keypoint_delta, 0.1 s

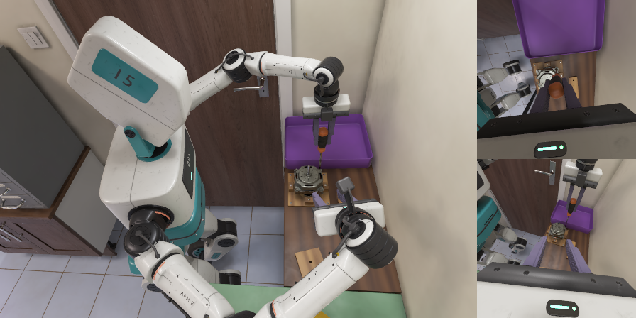R 126 646 409, -7 64 77, 100 0 8, 50. L 165 733 682, 0 100 0, 100 0 -7, 30. Base. Camera 970, -11 75 65, 99 15 0

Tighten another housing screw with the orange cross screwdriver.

R500500500500500500500501500 L500503500470500510531500490 B500500500
